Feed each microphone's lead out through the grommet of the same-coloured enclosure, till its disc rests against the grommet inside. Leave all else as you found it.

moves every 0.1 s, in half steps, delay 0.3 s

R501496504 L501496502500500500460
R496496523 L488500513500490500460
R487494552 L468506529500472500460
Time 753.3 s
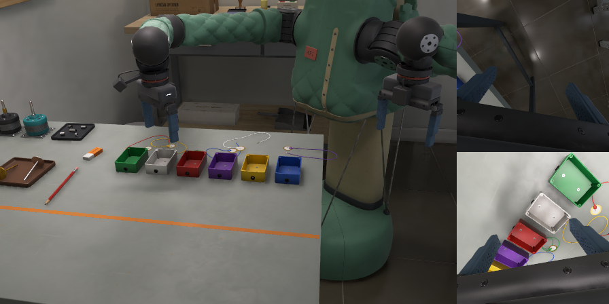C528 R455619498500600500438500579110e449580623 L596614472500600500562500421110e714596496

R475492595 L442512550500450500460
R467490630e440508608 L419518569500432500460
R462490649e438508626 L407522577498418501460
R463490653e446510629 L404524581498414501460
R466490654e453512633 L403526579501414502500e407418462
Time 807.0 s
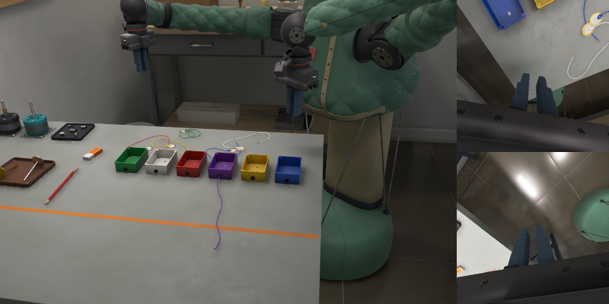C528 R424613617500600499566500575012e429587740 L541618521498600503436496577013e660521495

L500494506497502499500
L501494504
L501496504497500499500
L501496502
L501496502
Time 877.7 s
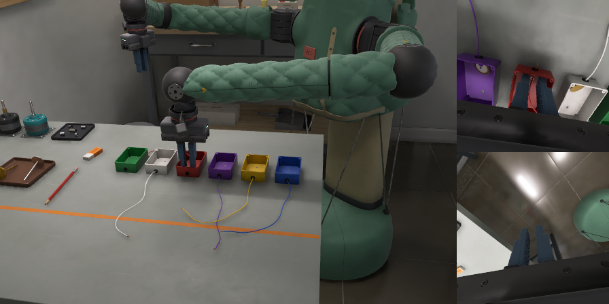C528 R424613617500600499566500575012e429587740 L471640494500600500402500520013e596575477

L495494470
L495504470
L499518479
L501528491
L502534499
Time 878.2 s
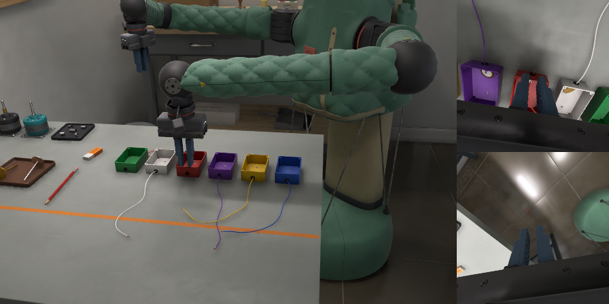C528 R424613617500600499566500575012e429587740 L470637489500600500402500520013e596574477

L503532501
L502520499e486512503
L502506499
hold
hold
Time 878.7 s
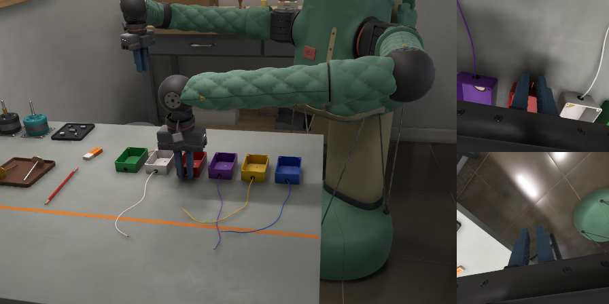C528 R424613617500600499566500575012e429587740 L469645487500600500402500520013e595578477

L504498500500500500487
hold
L502498499
hold
L502496499
L499494485498500501500
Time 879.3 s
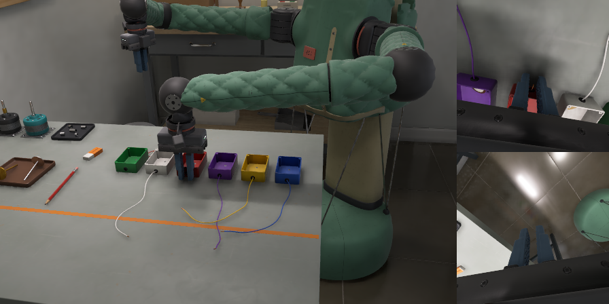C528 R424613617500600499566500575012e429587740 L469646487500600500402500520003e595578477

L496490465496500501500
L491486441493500503500
L486484422489500504500
L484484410486500503500e476498509
L483488408486500503500e466498511
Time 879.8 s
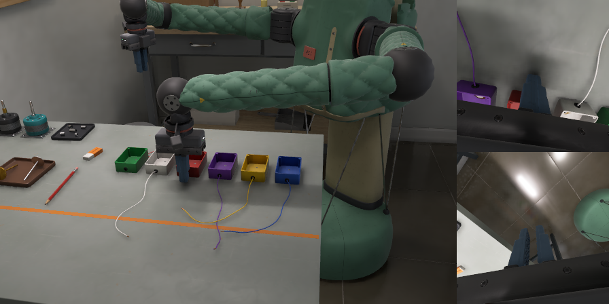C528 R424613617500600499566501575012e429587740 L468644480500600497402500520000e595578477

L483492408486500503500e466506511
L483500408486500503500e466516511
L486504416489500504500e461516510
L487506430491500503500
L492502445491500503500
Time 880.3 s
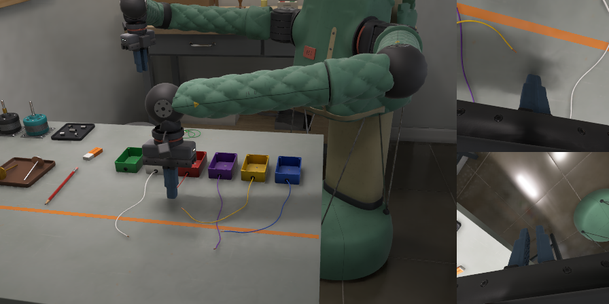C528 R424613617500600499566501575012e429587740 L463642458498599487402500520000e592576478

L495498459493500503500
L497496469494500502500
L496496472494500500500
L494498466494500500500
L493498458494500502500
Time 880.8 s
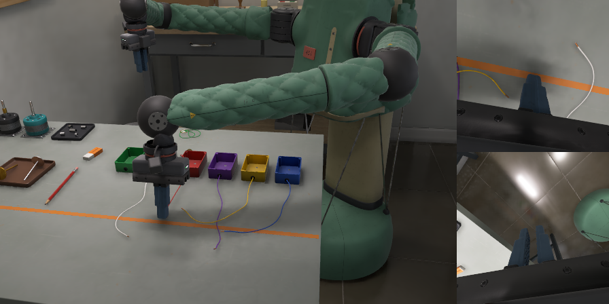C528 R424613617500600499566500575012e429587740 L460644443495598480402500520000e588578480

L491496448494500502500
L490496440493500503500e453512517
L490496440493500503500
L492494443493500503500
L493496453
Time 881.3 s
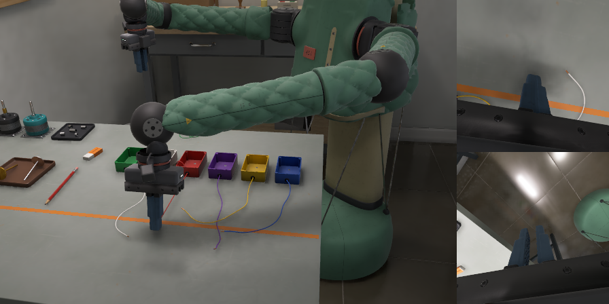C528 R424613617500600499566500575012e429587740 L458643431495597475402500520000e583579481

L495498459
L496496472498500501500
L499496479
L500496489
hold
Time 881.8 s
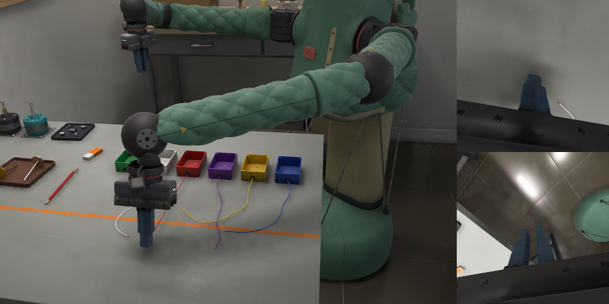C528 R424613617500600499566500575012e429587740 L455643419494596472402500520000e577581484

hold
hold
L503498497500500500513
L504498499
hold
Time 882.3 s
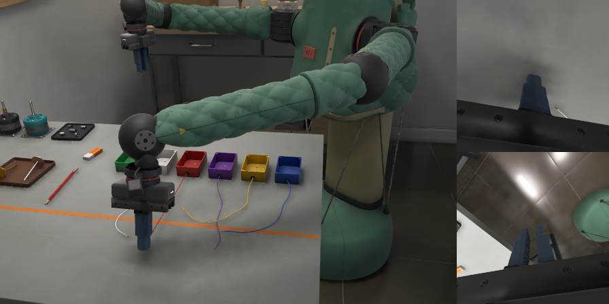C528 R424613617500600499566501575012e430587740 L455643417494596471402500520000e575581485

L503498501
L502488506
L505464513502500499500
L507440530504498500500
L512426560506498500500e505468502
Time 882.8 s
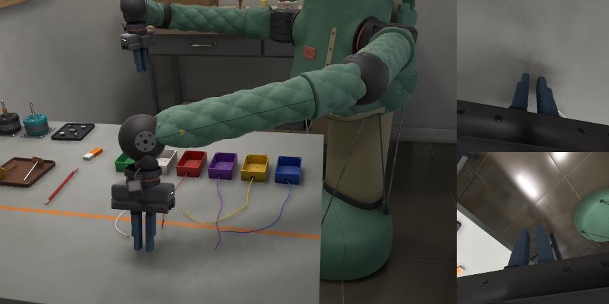C528 R424613617500600499566500575012e429587740 L455643416494596471402500520013e575582485

L517430585506498500500e516464496
L521456607507498497500e521478494
L522484622507498497500e522492492
L522498626508498499500e518498491
L522500626510498498500e515498494
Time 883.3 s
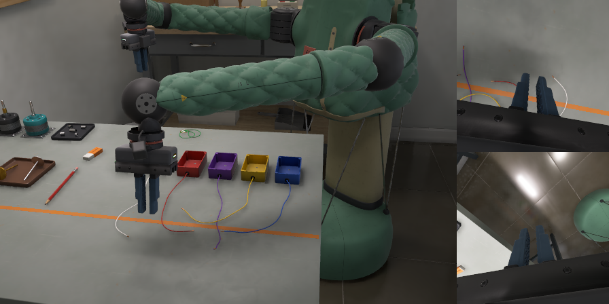C528 R424613617500600499566501575012e430587740 L457628431494597475402499519013e581573483

L522498626510498498500e507498497
L522496628508498499500e502498499
L522498628507498497500e498502501
L523500630509498497500e493502503
L521500631510498498500e489498504
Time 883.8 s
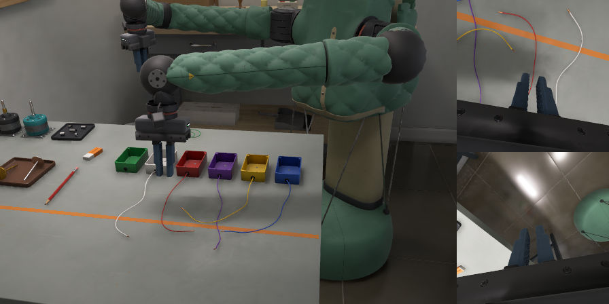C528 R424613617500600499566500575012e429587740 L462628464496598481401499517013e591569480

L522500628508498499500
L522498628508498499500
L522500626510498498500
L522498626509498497500e470498511
L520498629507498497500
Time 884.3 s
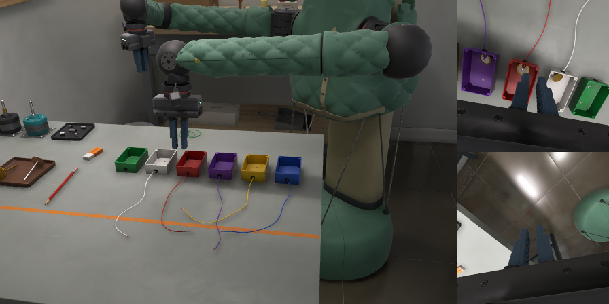C528 R424613617500600499566500575012e429587740 L467628498497599487401499515013e593566480

L520498629508498499500
L522504626508498499500e461504515
L523512624508498499500e457506516
L520524610508498499500e456516514
L516544590508498499500e457528512
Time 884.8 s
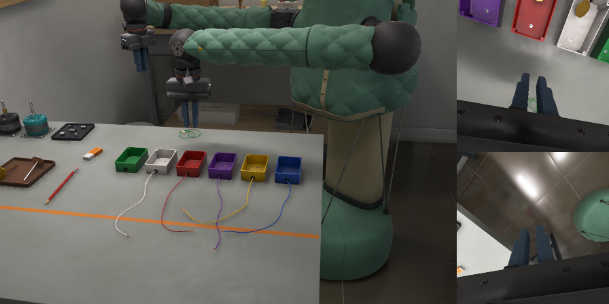C528 R424613617500600499566500575012e429588740 L472628534499600494401500513013e586564483

L512552562508498499500
L508544533
L504528518
L503510507
hold
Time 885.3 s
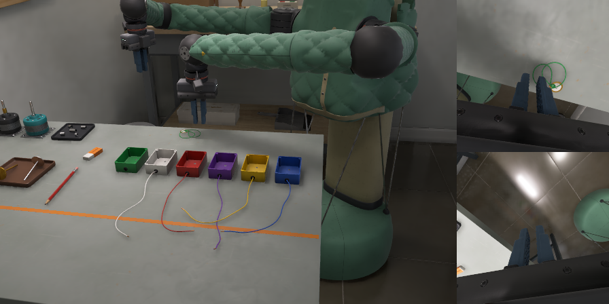C528 R423613617500600499566500575012e429587740 L475638554500600499401500512013e580567485

hold
hold
L502512499500490500500
L501526497500480500500
L503530497500484500500
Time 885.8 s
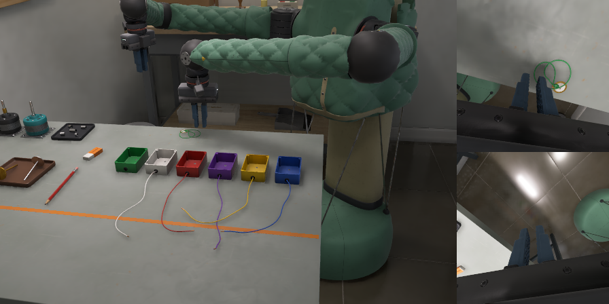C528 R424613617500600499566501575012e429587740 L475640555500600500401500512013e579570485

L504522499500492500500e492514501
L504512500
hold
hold
hold
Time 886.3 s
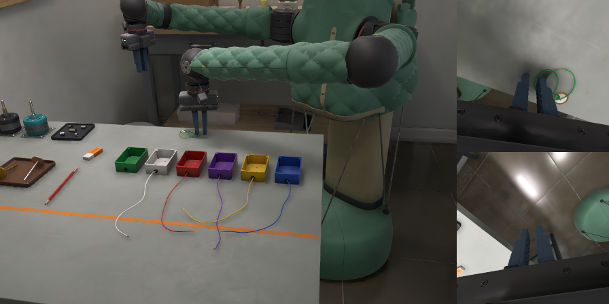C528 R424613617500600499566500575012e429587740 L475647555500600500400500501013e578572484

L503498501502500499487
hold
hold
hold
L505498492498492501500
L511496477498478501500
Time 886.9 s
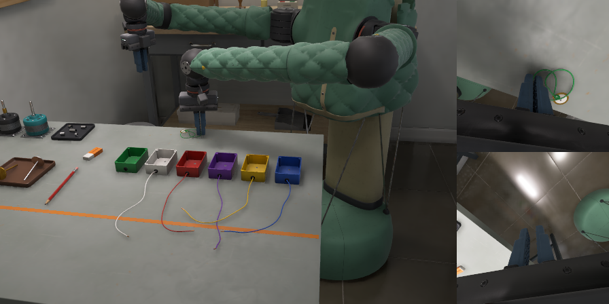C528 R424613617500600499566500575012e429587740 L475647555500600500400500501000e578572484

L518494463500464500500
L527492458501454502500e535500485
L534492460501448502500e537496486
L539494466500448500500e536498487
L546498474499448498500e536500487
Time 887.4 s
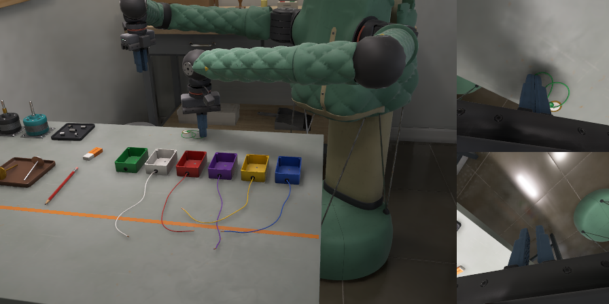C528 R424613617500600499566500575012e429587740 L478646550500600500402500482000e582572483

L551498481500448500500
L555496486500448500500
L557498487500448500500
L557498487500448500500e543500488
L553498489502452499500e543502488
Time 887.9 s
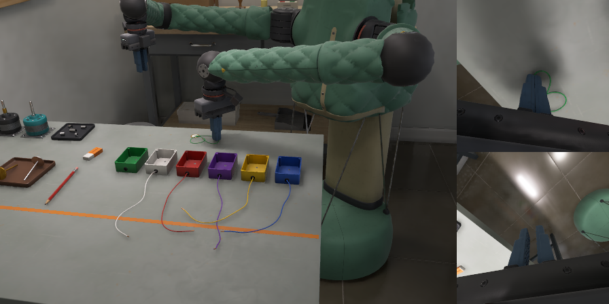C528 R424613617500600499566501575012e429587740 L489646543500600500421500438000e594570479

L544498492502460499500e533502492
L532498494500472500500
L519498495500482500500
hold
L504498500
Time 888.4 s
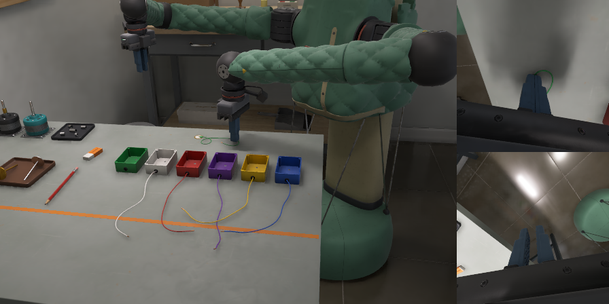C528 R424613617500600499566501575012e429587740 L502646540500600500453500412000e607569475

hold
hold
hold
hold
L504498500500486500500
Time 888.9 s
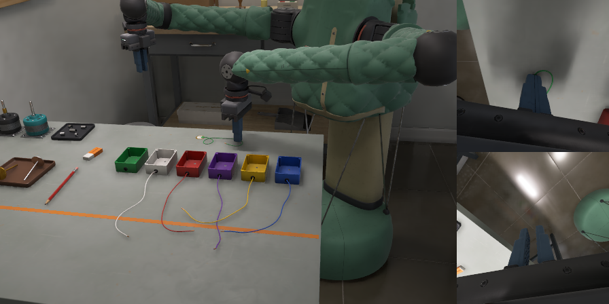C528 R424613617500600499566500575012e429588740 L503646540500600500458500409000e610569475

L509498501500468500500
L513498500500450500500
L515498501500434500500e504498499
L517498500500422500500e504492500
L518498502500420500500e504494500
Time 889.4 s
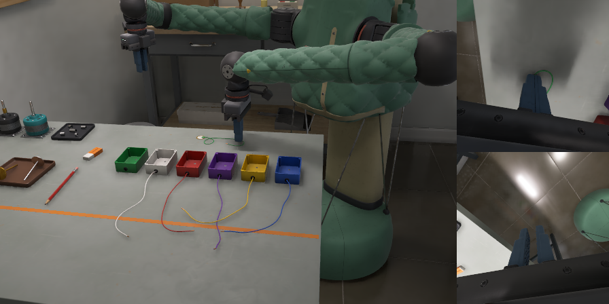C528 R424613617500600499566500575012e429588740 L504646540500600500478500403000e611569475

L518498502500424500500e503496501
L515498501500430500500
L515500501500438500500
L513500500500450500500
L509498501500466500500
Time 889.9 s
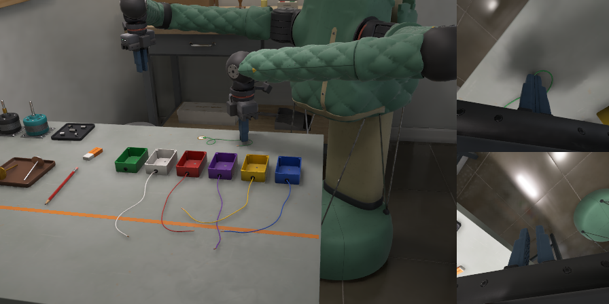C528 R424613617500600499566501575012e429587740 L508646540500600500546500411000e614566475

L506498500500478500500
L504498500
hold
hold
hold
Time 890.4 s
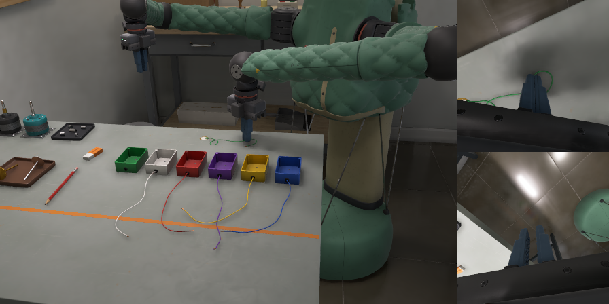C528 R424613617500600499566500575012e429588740 L510646540500600500569500428000e615567475

hold
hold
L502498499500498500513
hold
hold
hold
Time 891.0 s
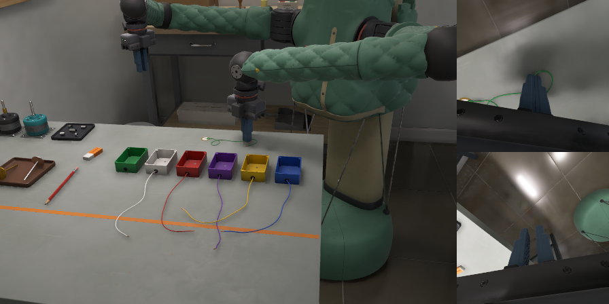C528 R424613617500600499566500575012e429588740 L510646540500600500569500428000e615567475

L504490500501502502500
L504472499500506500500e499488503
L502462495500516500500
L503468490500538500500
L508482486500554500500
L508488486500554500500e506508498
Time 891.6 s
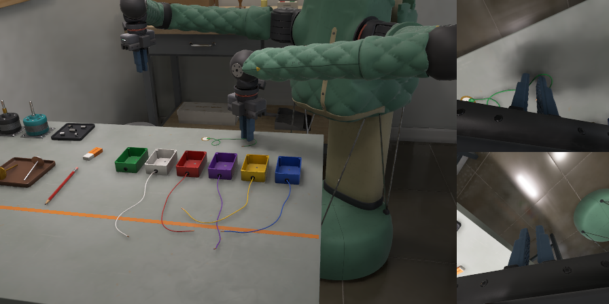C528 R424613617500600499566500575012e429587740 L510643540500600500567500426013e616564475

L506490487500544500500e504504499
L504492492500530500500
L503494497500518500500
L504496499500508500500
hold
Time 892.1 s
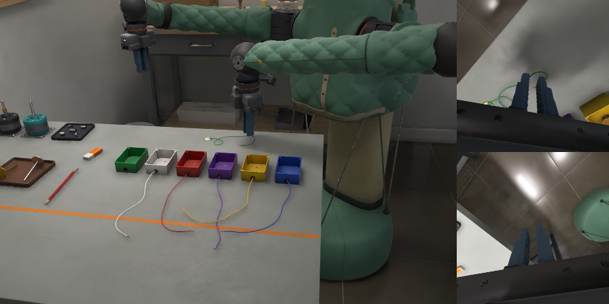C528 R424613617500600499566500575012e429588740 L511639537500600500534500406013e619565475

hold
hold
L502498499500518500500
L502498499500538500500
L502498499500558500500e491508499
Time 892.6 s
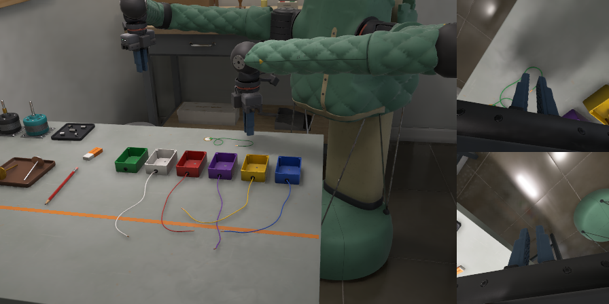C528 R424613617500600499566500575012e429588740 L511639537500600500526500403013e619565474

L502498499500574500500
L502498499500584500500
L501500497500586500500e494518496
L501498497500586500500
L501498497500588500500e495512498
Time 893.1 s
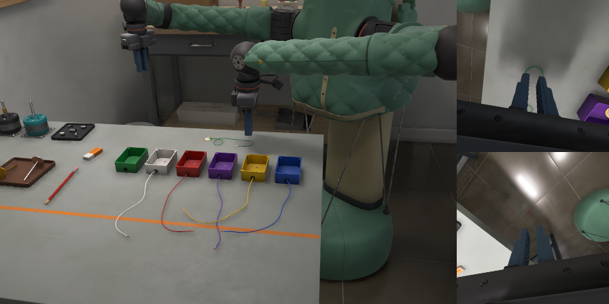C528 R424613617500600499566501575012e429587740 L511639536501600500478500402013e619566474

L502498499500588500500
L502498499501588502500e496510500
L503498497501586502500
L503500497500588500500
L502500499500586500500e492518496
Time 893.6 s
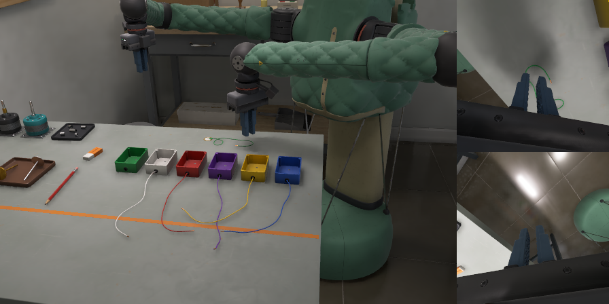C528 R424613617500600499566500575012e429588740 L511639536500600500411500454013e620570473

L502498499500586500500
L502496499500586500500e495512498
L502500499500586500500
L501498497500586500500e492508501
L501498497500586500500
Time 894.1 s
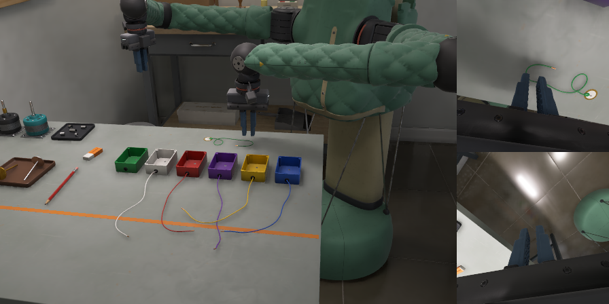C528 R424613617500600499566500575012e429587740 L511639535500600500405500532013e620573473

L502498499500586500500
L502500499500588500500e491512499
L501498497501588502500
L502498499501584502500
L504500499500572500500e494508500
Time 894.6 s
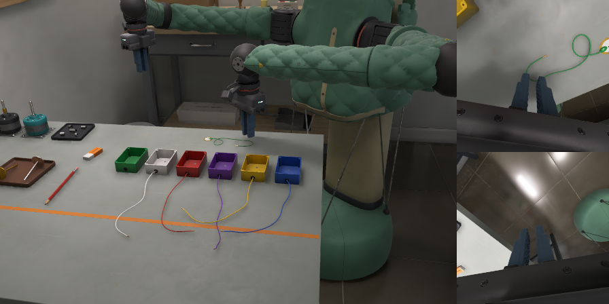C528 R424613617500600499566500575012e429588740 L511640535500600500456500590013e620575473

L502498499500562500500
L502496499500544500500
L502498499500528500500
L502498499500514500500
hold
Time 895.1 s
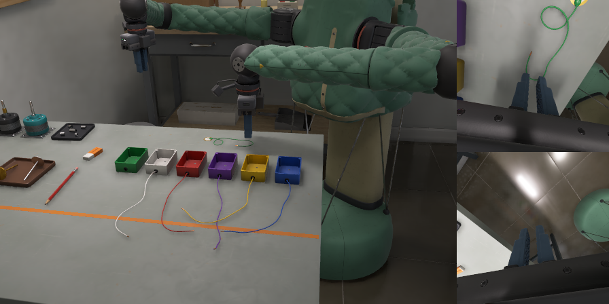C528 R424613617500600499566500575012e429588740 L511640534500600500517500599013e620576472

hold
L492512490
L484528480500502500500
L487532481
L497526491
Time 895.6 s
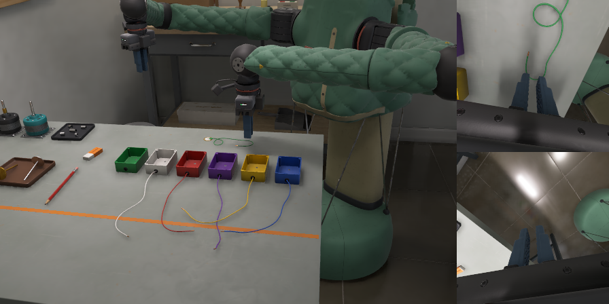C528 R424613617500600499566500575012e429588740 L511640534500600500523500597013e620577472

L502514499
hold
hold
hold
L502500499500500500487
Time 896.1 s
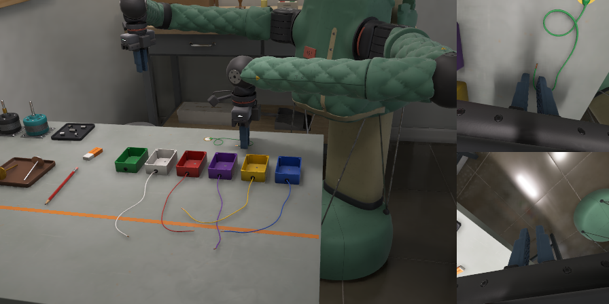C528 R424613617500600499566500575012e429588740 L508647531500600500524500597013e619580472

hold
hold
hold
hold
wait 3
L503496501
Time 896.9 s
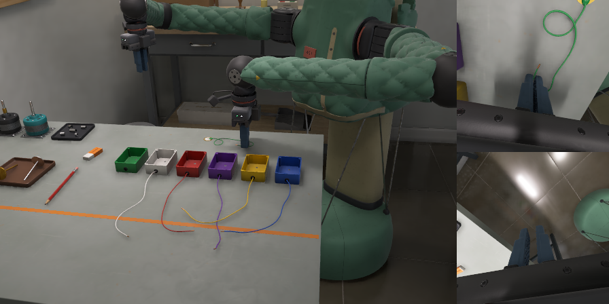C528 R424613617500600499566500575012e429588740 L508647531500600500524500597000e619580472

L502480499
L502464499e496484501
L503458501e496482501
L503466501e496486501
L503484501
L502492499
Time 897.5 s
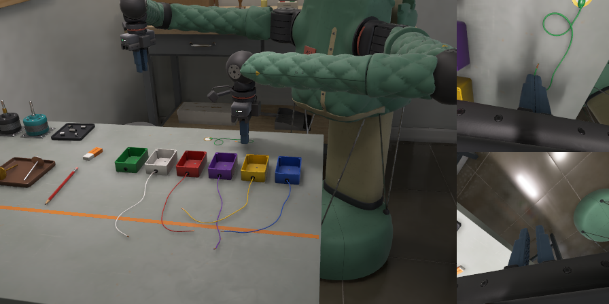C528 R424613617500600499566500575012e429588740 L508642531500600500524500597000e619579472

hold
hold
L485480501500488500500
L465464504500474500500
L436452507500458500500
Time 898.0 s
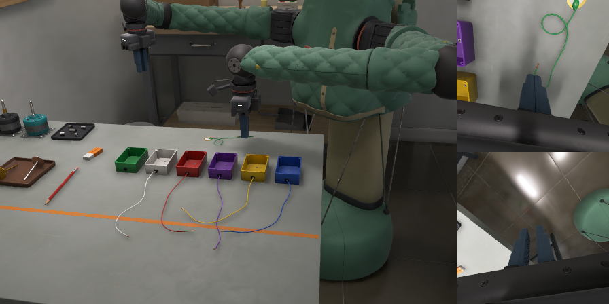C528 R424613617500600499566500575012e429588740 L508639531500600500524500597000e619576472

L414454509500444500500
L395468511500440500500e395474528
L389486511498440501500
L389494511499442503500
L388496510499442503500
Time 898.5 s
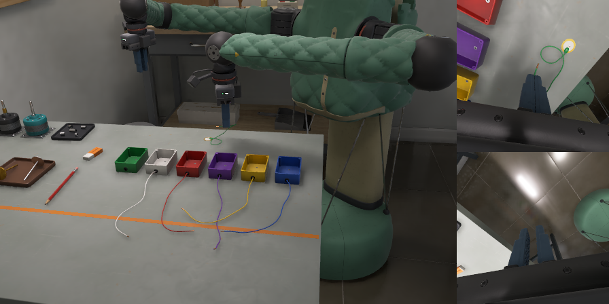C528 R424613617500600499566500575012e429588740 L492630532501600500489500599000e607572475

L384496509499440503500e389498546
R504496499 L383498512499440503500e389496552
L387498512499442503500e391498558
L387498506501440502500e393504561
L395496488501436502500
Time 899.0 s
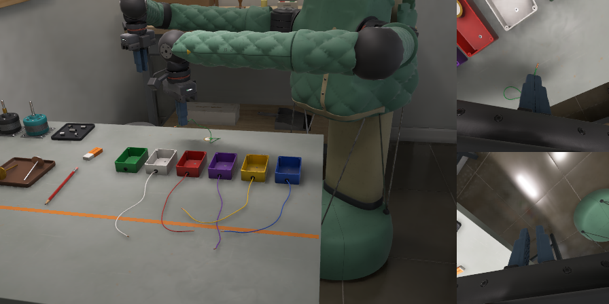C528 R423613617500600499566500575012e429587740 L462629535501600500439500580000e580568484

L408498464499432503500
L444510431499436503500e456520525
L480524405499444503500e486522503
L496534403499464503500
L496540420498484501500
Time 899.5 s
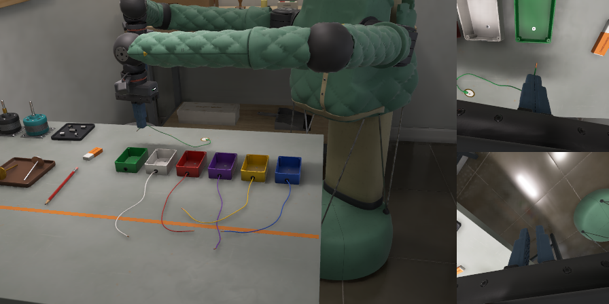C528 R423613617500600499566500575012e429587739 L434629531501600500405500533000e558567498

L493540452498496501500
L495540470
R503496501 L499532481
L500522483
L500508489
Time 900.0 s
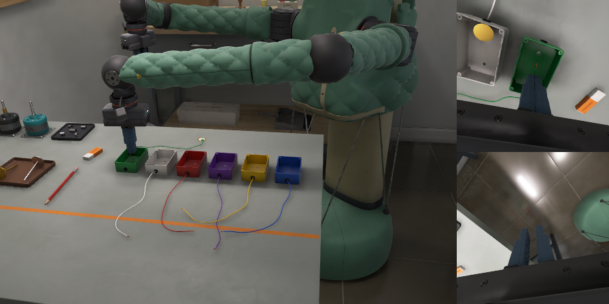C528 R424613617500600499566500575012e429587740 L431639512500600500401500511000e557572497

hold
hold
R502498499
Le481508511
hold
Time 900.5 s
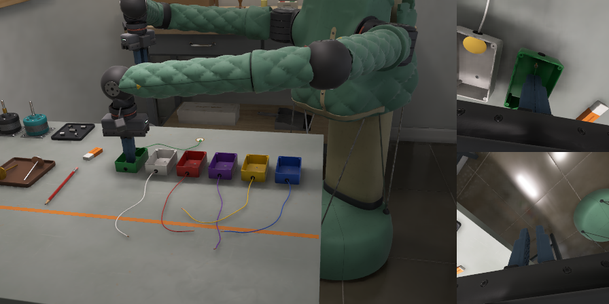C528 R424613617500600499566501575012e429587740 L430644509500600500401500511000e557576496

L504496499
L506496498500506500500
L506496498500518500500
L506498498500526500500
L506498498500526500500
